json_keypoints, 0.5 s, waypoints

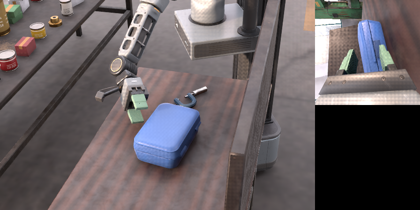R 446 600 76, -10 96 -26, 21 -24 -95, 54. Camera 569 1727 923, -13 -80 -59, -98 19 -4
{"arm": {"points": [458.4, 484.7, 107.4, 438.2, 608.6, 110.7, 453.8, 591.0, 40.7]}}

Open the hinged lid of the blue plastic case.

{"arm": {"points": [453.1, 491.7, 104.8, 431.7, 615.4, 107.9, 447.5, 597.9, 38.0]}}
